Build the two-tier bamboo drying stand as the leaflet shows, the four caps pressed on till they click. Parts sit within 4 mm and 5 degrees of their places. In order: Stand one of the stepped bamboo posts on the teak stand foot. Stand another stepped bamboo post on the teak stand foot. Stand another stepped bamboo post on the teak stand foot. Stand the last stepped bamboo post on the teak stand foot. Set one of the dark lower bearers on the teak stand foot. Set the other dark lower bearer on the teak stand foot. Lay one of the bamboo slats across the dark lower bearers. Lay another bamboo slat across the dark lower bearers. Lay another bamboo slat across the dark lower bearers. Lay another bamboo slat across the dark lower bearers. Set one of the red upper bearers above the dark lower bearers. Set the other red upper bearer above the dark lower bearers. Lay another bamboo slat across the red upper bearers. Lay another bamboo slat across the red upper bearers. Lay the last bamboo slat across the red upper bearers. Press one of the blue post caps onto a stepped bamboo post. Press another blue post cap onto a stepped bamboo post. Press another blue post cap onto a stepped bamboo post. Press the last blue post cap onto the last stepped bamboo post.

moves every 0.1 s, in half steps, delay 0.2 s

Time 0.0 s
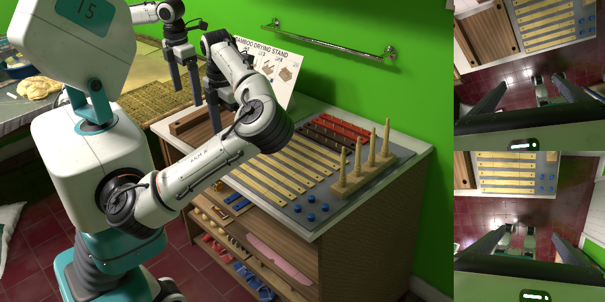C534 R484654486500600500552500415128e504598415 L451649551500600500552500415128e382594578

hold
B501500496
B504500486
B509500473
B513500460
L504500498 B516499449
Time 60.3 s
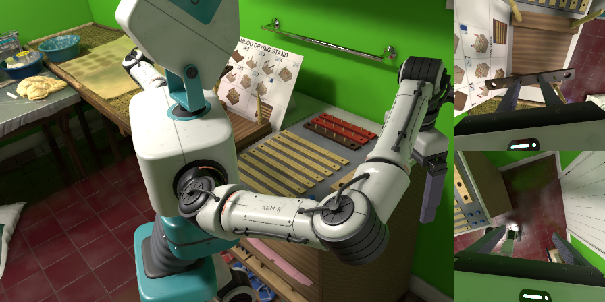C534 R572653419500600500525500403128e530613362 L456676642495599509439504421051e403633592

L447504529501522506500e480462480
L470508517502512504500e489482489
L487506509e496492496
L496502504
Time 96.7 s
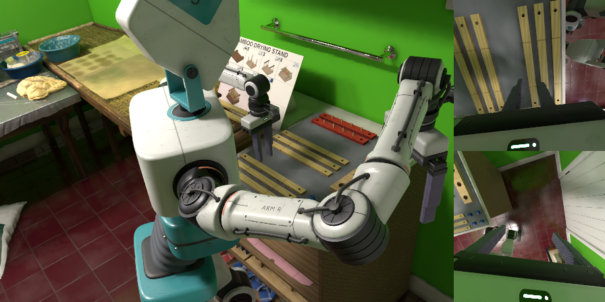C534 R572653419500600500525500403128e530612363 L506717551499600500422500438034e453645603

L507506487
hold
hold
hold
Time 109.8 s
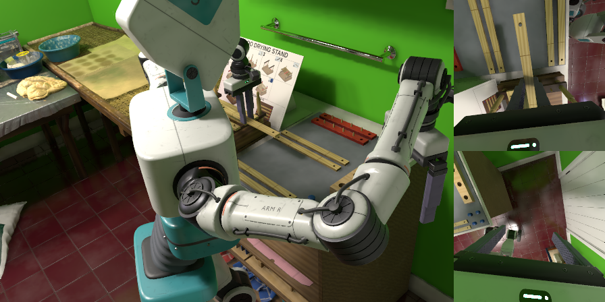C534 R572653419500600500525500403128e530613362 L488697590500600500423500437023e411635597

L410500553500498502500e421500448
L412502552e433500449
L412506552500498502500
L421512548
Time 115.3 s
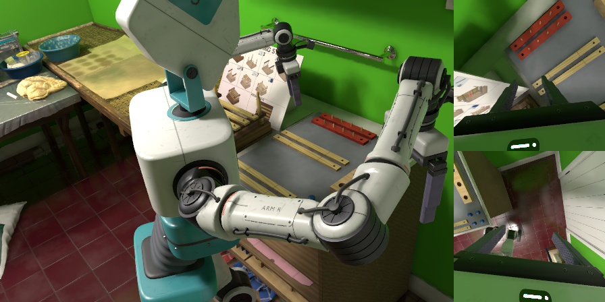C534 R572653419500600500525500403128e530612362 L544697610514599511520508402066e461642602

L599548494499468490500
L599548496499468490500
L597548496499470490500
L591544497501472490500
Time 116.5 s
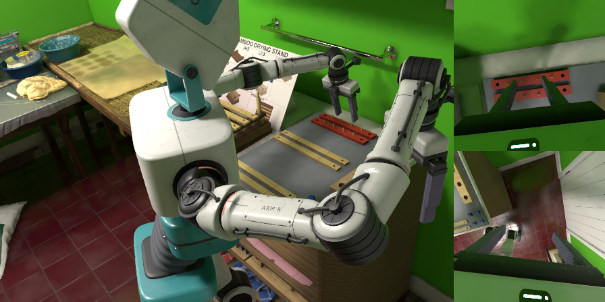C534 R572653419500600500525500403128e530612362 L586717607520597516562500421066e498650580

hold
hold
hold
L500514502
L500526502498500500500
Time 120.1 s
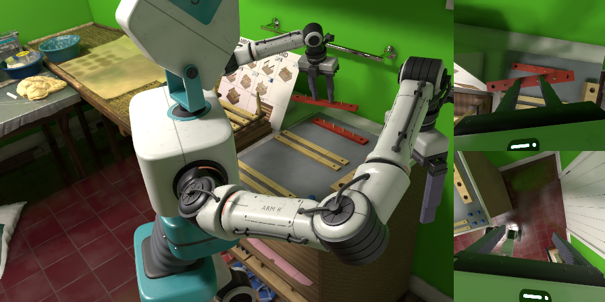C534 R572653419500600500525500403128e530612362 L558690603513598517585498447051e476641597

L410472553498474504500
L410474557498474504500
L408476555498474504500
L405476549498474504500
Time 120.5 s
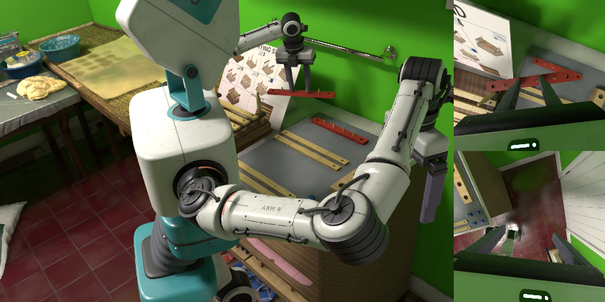C534 R572653419500600500525500403128e530612362 L538684614508598518594498465051e461639602

L401478542500472504500
L400480536500472502500
L399484530500470502500
L396486532500468502500
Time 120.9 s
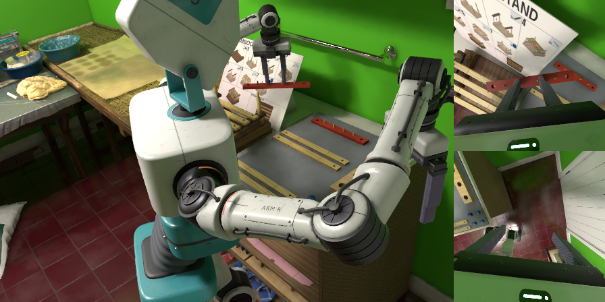C534 R572653419500600500525500403128e530612362 L517679624503598518599499486051e444638604

L396490534500468504500
L396492534502468504500
L396494536502466502500
L398494536502466500500e431496483
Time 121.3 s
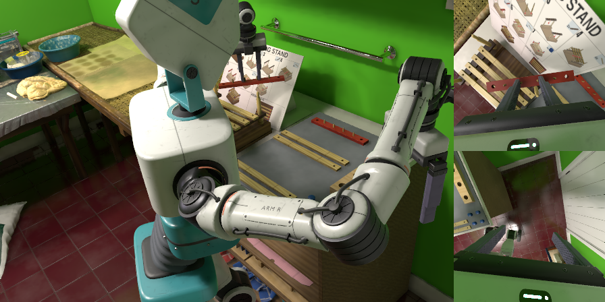C534 R572653419500600500524500403128e530612362 L494676631497598519599501510051e427636602

L398494536502468502500
L398494536504468502500
L398494536504466502500
L396494536506466503500e445478470
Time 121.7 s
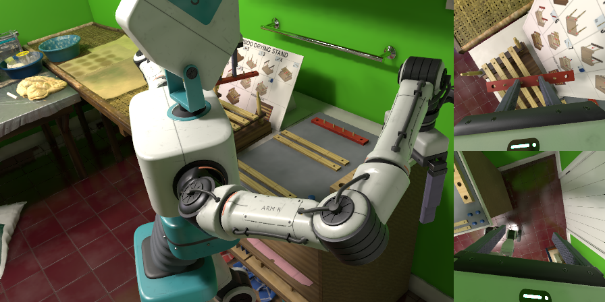C534 R572653419500600500524500403128e530612362 L471675639492598519594501535051e412635597

L398496536506466503500e443460464
L404500533504470502500e451448463
L419504526504474502500e461458466
L444508519504482500500e476476478
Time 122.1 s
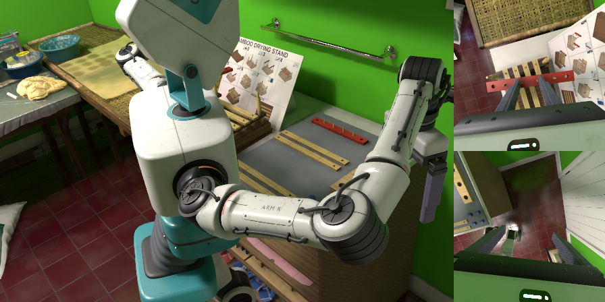C534 R572653419500600500525500403128e530612362 L449675647485597519582501557051e401627590

L467510511502490500500
L485506507
L496502502502498500500
hold
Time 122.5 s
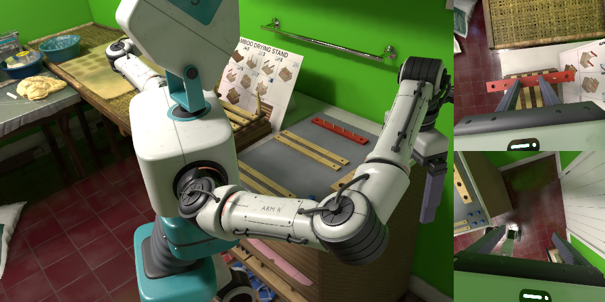C534 R572653419500600500524500403128e530613363 L440676650483597519576500565051e397624587

hold
hold
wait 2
L502508500498500500500
L504520500
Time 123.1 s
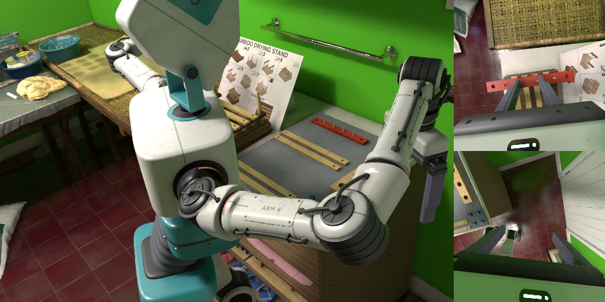C534 R572653419500600500525500403128e530613363 L440676650483597520576500565051e397624587

L502528500
L500532498
L500530498
L500526500
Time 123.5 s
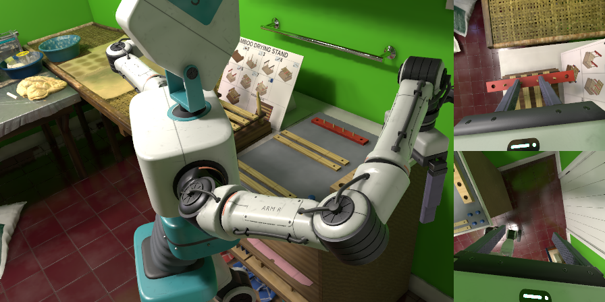C534 R572653419500600500525500403128e530613363 L441682650483597519576500565051e397625587

L500516500
hold
hold
hold
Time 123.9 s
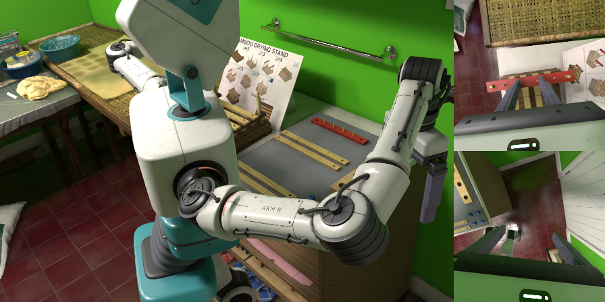C534 R572653419500600500525500403128e530613363 L441686650483597519576500565051e396625586

L500502500500500500512
hold
hold
hold
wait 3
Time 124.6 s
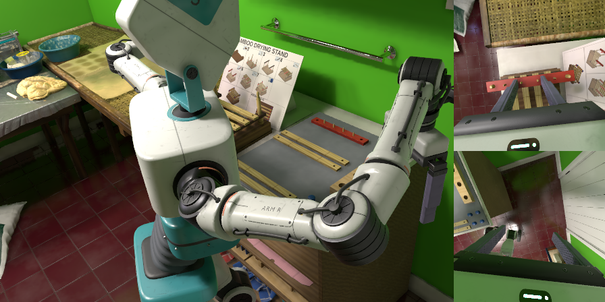C534 R572653419500600500525500403128e530613363 L441686650483597519576500565063e396625586

hold
L500488500
L500474500
L504462498498502500500
L512456497498504500500
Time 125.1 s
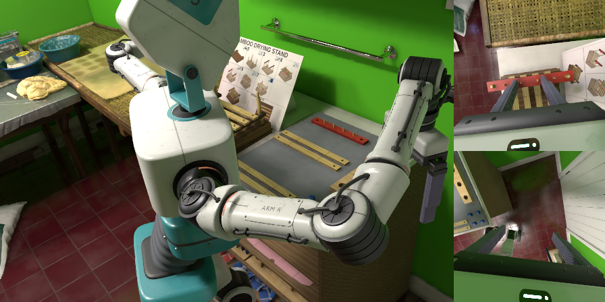C534 R572653419500600500524500403128e530613363 L441683650483597519576500565063e397624586

L529466491498510502500
L548482483496516502500
L573500477496524502500
L591512471494530499504
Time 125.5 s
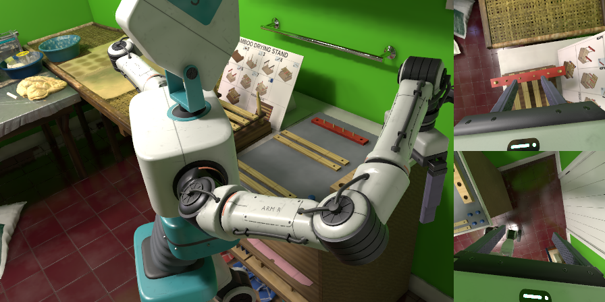C534 R572653419500600500525500403128e530613363 L447676648484597518581502559063e400624589

L598522468494532499500
L598526466494532501500
L600526466494532499500
L600528468494532499500
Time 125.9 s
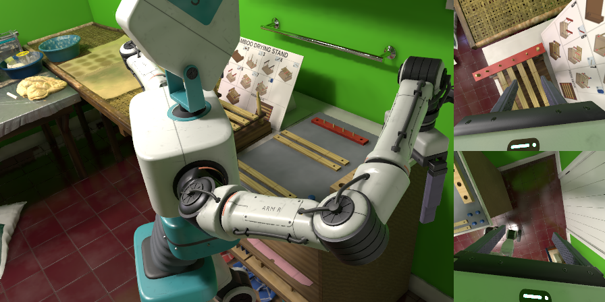C534 R572653419500600500525500403128e530613363 L468680641488598517592504539067e410628595

L600528468494534499500
L598528468494534499500
L598526468496532498500
L598528466496532498500
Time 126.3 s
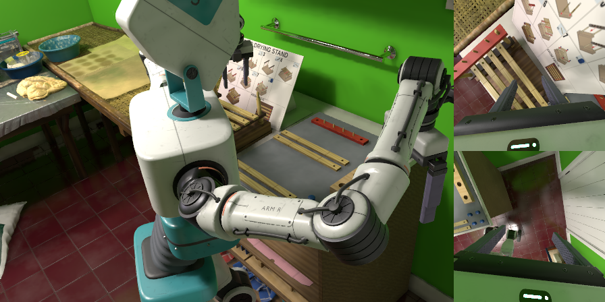C534 R572653419500600500525500403128e530613363 L490686633492598515599506514067e425634602

L598528466496534498500
L598528466496534498500e576524508
L598528464498532498500e572520501
L596528461498532498500e577528496
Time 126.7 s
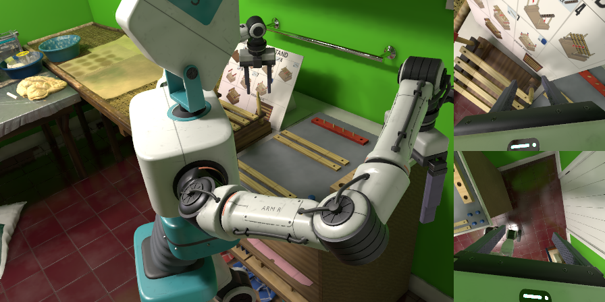C534 R572653419500600500525500403128e530612363 L511692626497599513599505488067e441642604

L593532455498532498500e575530491
L591534455498532498500e572524487
L593532457498532496500e568518485
L593534457500532496500
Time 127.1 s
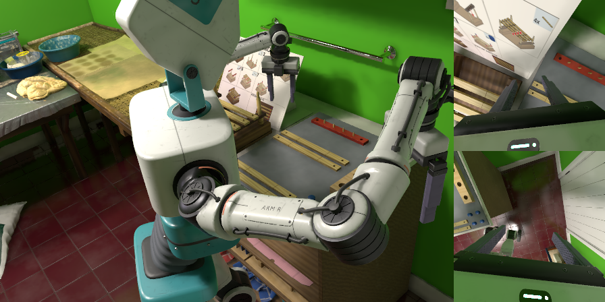C534 R572653419500600500525500403128e530612362 L532699616501599512593504464067e459647602

L594536463500532496500
L596538467500534496500
L596540469500534496500
L593538471500532496500
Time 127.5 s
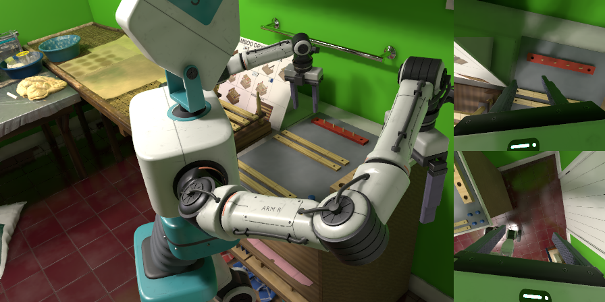C534 R572653419500600500524500403128e530613363 L553707608505599510581502442067e475652596

L587536474500530496500
L576532479502526496500
L554522487502520496500
L533512493502512496500
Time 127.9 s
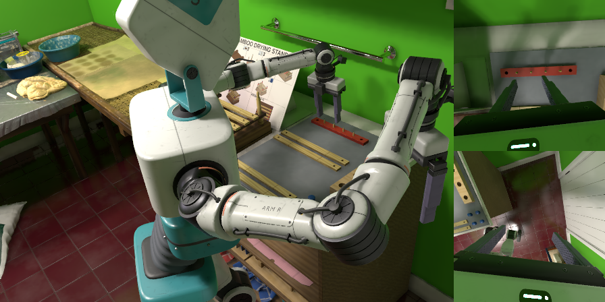C534 R572653419500600500525500403128e530613363 L572715602509599508566500425067e492654586

L514506497
hold
hold
L500500500500500500500
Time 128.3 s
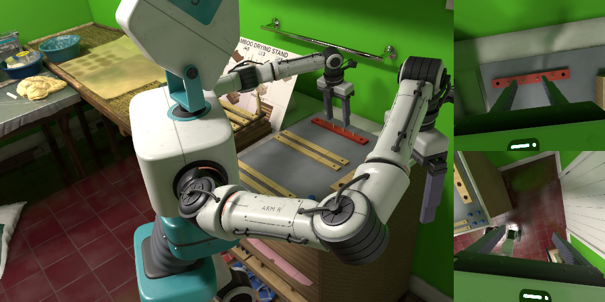C534 R572653419500600500525500403128e530613363 L576717600511599509562500421067e495654583

hold
L500500500
hold
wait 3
L502514500
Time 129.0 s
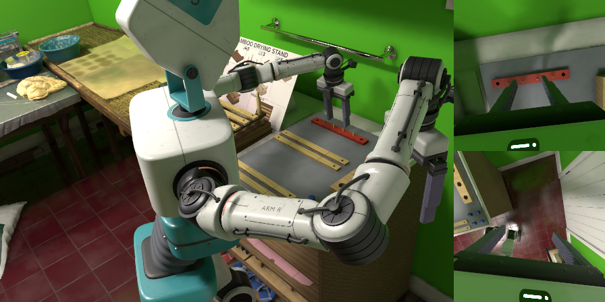C534 R572653419500600500525500403128e530613363 L576717601511599509562500421067e495654583

L502526500
L500532500
L500528500
L500518500
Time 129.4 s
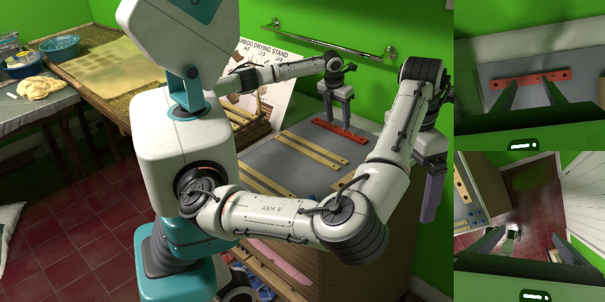C534 R572653419500600500525500403128e530613363 L576722601511599509562500421067e495656582

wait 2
L500498500500500500460
L500498500500500500460
L500500500500500500460
hold
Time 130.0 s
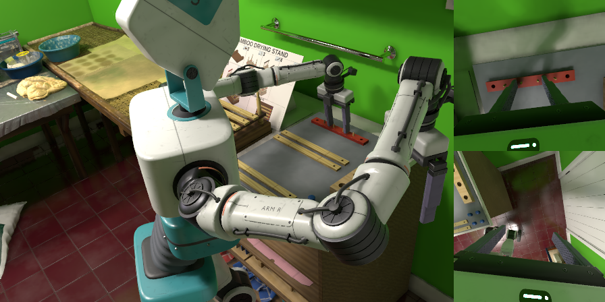C534 R572653419500600500525500403128e530613363 L576724601511599509562500421067e495657582

L500500500500500500460
L500500500500500500490
L500500500500500500490
L500500500500500500490
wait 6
L500488500
L500472500
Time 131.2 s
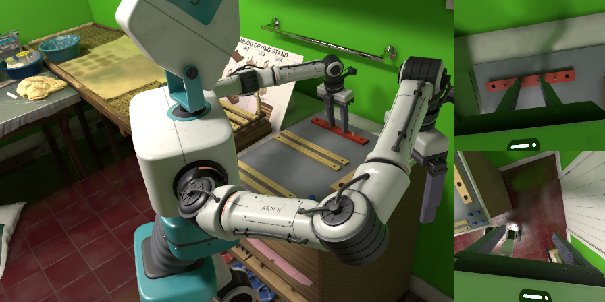C534 R572653419500600500525500403128e530613363 L576724600511599509562500421051e495657582

L498452500
L492438497500502500500
L481436492498510502500e480472522
L465440486498518502500
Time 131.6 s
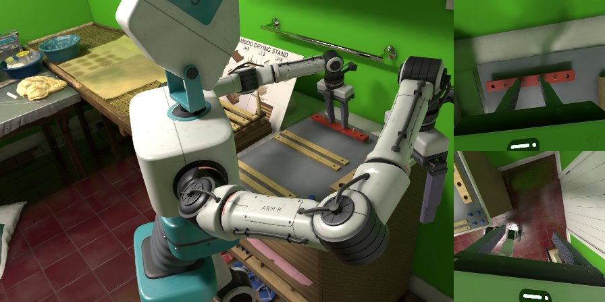C534 R572653419500600500525500403128e530613363 L576716600511599509562500421051e494653584

L446446481500528502500
L430450475500534504500
L424454472497536506500
L424458472497538506500
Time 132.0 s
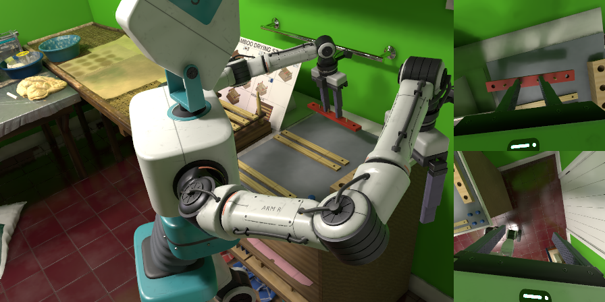C534 R572653419500600500525500403128e530612362 L567703597512599508548501412051e483650592

L424462476498538504500
L422464480498538504500
L421466488498538504500
L422468496498538504500
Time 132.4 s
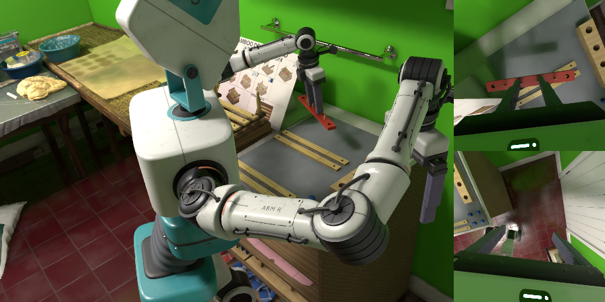C534 R572653419500600500525500403128e530612362 L550694592511599504521501402051e469648599

L421470502498538502500
L419472506498538502500
L419472510498538502500
L420474512498538502500
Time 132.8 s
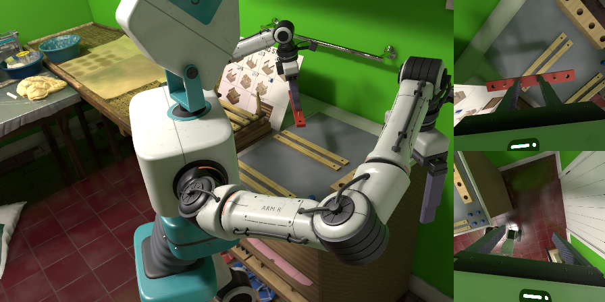C534 R572653419500600500525500403128e530612362 L533687591511599500492501400051e453644603

L420474512498538502500
L421474510498536500500
L421474510498536500500
L420474512498538500500
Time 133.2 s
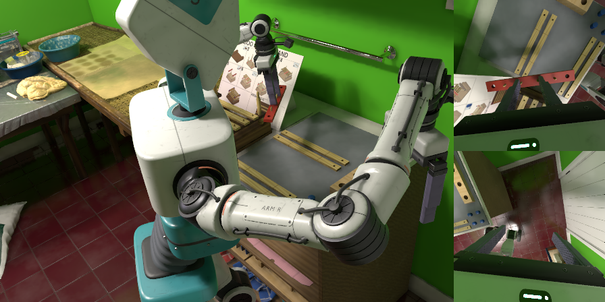C534 R572653419500600500524500403128e530612362 L515681594510599496464500407051e436638604

L420478512498538500500
L423482510498536498500e424478476
L429492511498534498500
L439500510500530498500
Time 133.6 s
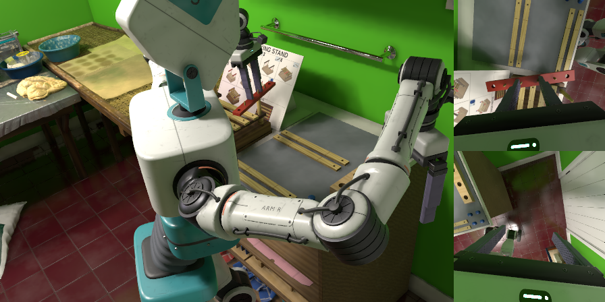C534 R572653419500600500525500403128e530612362 L498676596509599492439499421051e418632599

L455508506500520500500
L474510503500512500500
L488506503500506500500
hold
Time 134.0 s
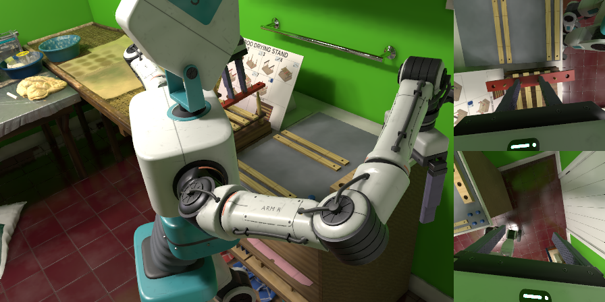C534 R572653419500600500524500403128e530612362 L486676598509599490425500434051e407629594

hold
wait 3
L500510502
L500520504
L498528502
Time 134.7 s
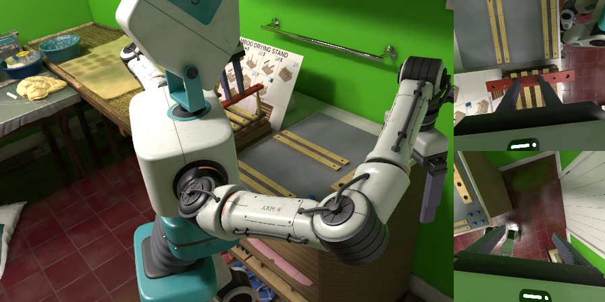C534 R572653419500600500525500403128e530612363 L485677598509599490424500435051e407629594

L498532500
L500530500
L500526500
L500516500
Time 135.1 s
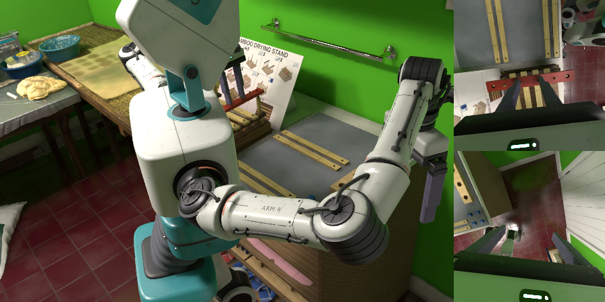C534 R572653419500600500525500403128e530612362 L485684599509599490424500435051e405629593

hold
hold
hold
L500502500500500500512
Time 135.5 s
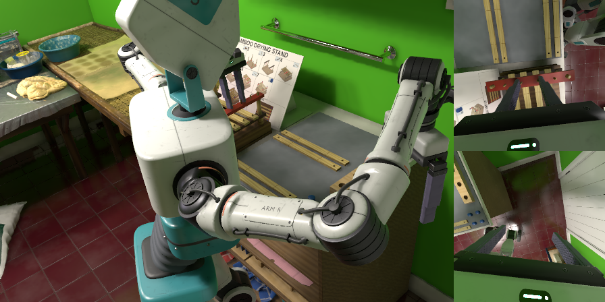C534 R572653419500600500525500403128e530612362 L485686599509599490424500435051e405628593

hold
hold
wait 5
L500488500
L500476500
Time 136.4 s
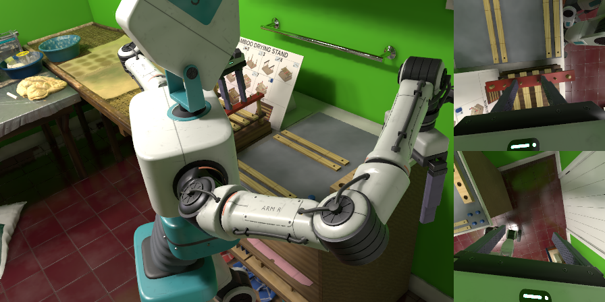C534 R572653419500600500524500403128e530612362 L485686599509599490424500435063e405628593

L504466498
L511464495
L525480488
L542502482500502502500
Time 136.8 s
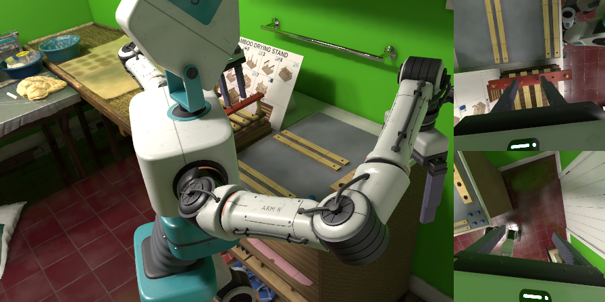C534 R572653419500600500525500403128e530612362 L485681598509599490424500435063e407629594

L559526474
L570544467500502500471
L576554463
L576558465500502498500
